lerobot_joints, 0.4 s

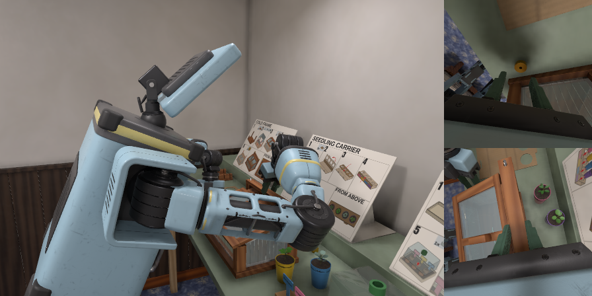R joints 99 19 -62 95 -94 84 -18, 501 28 192, 1 51 -86, 100 -2 0, 29. L joints 101 65 -89 128 -88 76 121, 351 228 59, -15 -24 -96, 86 -52 0, 46. Torso joints 423. Base. Camera -56 -852 580, 38 90 -22, 92 -39 0
{"right_j1.pos": 98.6, "right_j2.pos": 19.1, "right_j3.pos": -62.3, "right_j4.pos": 95.4, "right_j5.pos": -94.5, "right_j6.pos": 83.8, "right_j7.pos": -17.8, "right_grip.pos": 26, "left_j1.pos": 100.7, "left_j2.pos": 64.8, "left_j3.pos": -89.1, "left_j4.pos": 128.3, "left_j5.pos": -87.7, "left_j6.pos": 75.8, "left_j7.pos": 120.6, "left_grip.pos": 42, "t1.pos": 422.7, "forward.pos": 0.0, "left.pos": 0.0, "turn_left.pos": 0.0}

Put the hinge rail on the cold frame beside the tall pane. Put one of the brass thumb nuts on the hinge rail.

{"right_j1.pos": 98.2, "right_j2.pos": 19.3, "right_j3.pos": -62.2, "right_j4.pos": 95.7, "right_j5.pos": -94.7, "right_j6.pos": 83.3, "right_j7.pos": -18.0, "right_grip.pos": 0, "left_j1.pos": 100.7, "left_j2.pos": 64.7, "left_j3.pos": -89.1, "left_j4.pos": 128.3, "left_j5.pos": -87.7, "left_j6.pos": 75.8, "left_j7.pos": 120.6, "left_grip.pos": 42, "t1.pos": 422.6, "forward.pos": 0.0, "left.pos": 0.2, "turn_left.pos": 0.0}
